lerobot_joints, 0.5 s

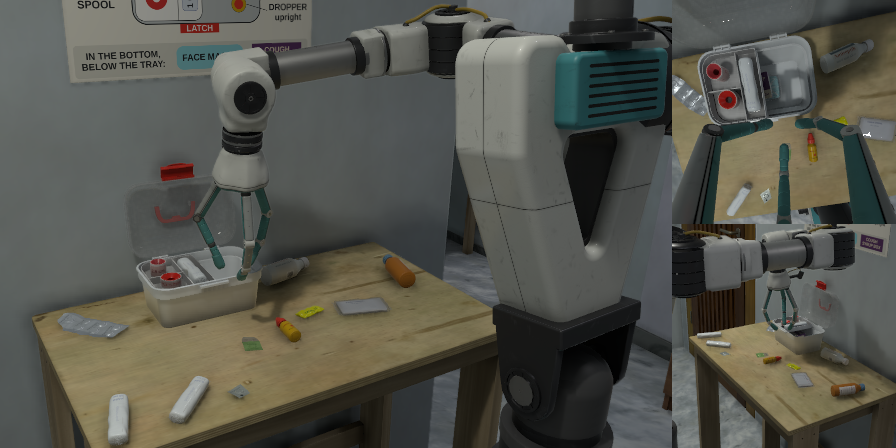R joints 99 7 -99 83 -96 80 30, 542 130 104, 14 0 -99, -66 -74 -9, 40, tips 0 -26 200, 23 13 199, -23 13 199. Torso joints 249. Base. Camera -397 578 558, 78 -53 -35, -55 -83 3
{"j1.pos": 99.1, "j2.pos": 6.8, "j3.pos": -98.7, "j4.pos": 83.2, "j5.pos": -95.7, "j6.pos": 80.2, "j7.pos": 29.6, "grip.pos": 23, "thumb_x.pos": 0.0, "thumb_y.pos": -26.0, "thumb_z.pos": 199.6, "index_x.pos": 22.6, "index_y.pos": 13.0, "index_z.pos": 199.4, "middle_x.pos": -22.8, "middle_y.pos": 13.4, "middle_z.pos": 199.4, "t1.pos": 249.4, "forward.pos": 0.0, "left.pos": 0.0, "turn_left.pos": 0.0}

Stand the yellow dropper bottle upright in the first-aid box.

{"j1.pos": 95.5, "j2.pos": 12.4, "j3.pos": -99.1, "j4.pos": 92.3, "j5.pos": -96.2, "j6.pos": 80.4, "j7.pos": 70.7, "grip.pos": 23, "thumb_x.pos": 0.0, "thumb_y.pos": -26.1, "thumb_z.pos": 199.5, "index_x.pos": 22.7, "index_y.pos": 13.1, "index_z.pos": 200.1, "middle_x.pos": -23.4, "middle_y.pos": 13.2, "middle_z.pos": 199.3, "t1.pos": 250.6, "forward.pos": 0.0, "left.pos": 0.1, "turn_left.pos": 0.0}
